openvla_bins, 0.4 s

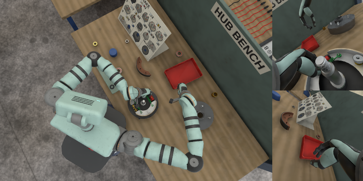R 269 -1 1103, 0 19 98, 16 -97 19, 16, tips 13 25 105, 20 53 105, 5 54 106. L 74 39 1175, 14 36 92, -86 51 -6, 7, tips 13 -28 105, 20 -48 105, 5 -48 105. Base. Camera 1235, 0 -19 -98

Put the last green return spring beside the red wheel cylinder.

128 128 128 128 128 128 50 128 128 128 128 128 128 128 128 128 128 128 128 128 128 128 40 127 136 130 129 123 129 128 123 129 128 128 128
